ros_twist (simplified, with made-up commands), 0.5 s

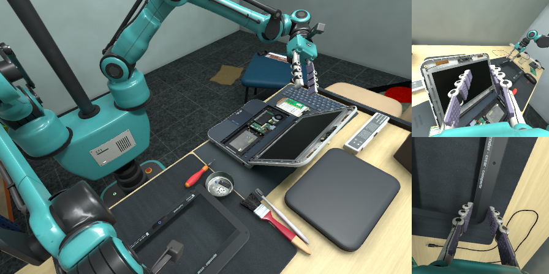R 745 -122 81, 5 0 -100, 100 1 5, 36. L 624 499 239, 62 -71 -33, -47 -68 57, 45. Camera 876 -50 620, -58 40 -71, 65 75 -11

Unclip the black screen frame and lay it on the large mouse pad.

right_twist: {linear: {x: 0.000, y: -0.014, z: -0.080}, angular: {x: 0.00, y: 0.03, z: 0.01}}
right_gripper: {position: 0.030}
left_twist: {linear: {x: 0.000, y: 0.000, z: 0.000}, angular: {x: 0.00, y: 0.00, z: 0.00}}
left_gripper: {position: 0.045}
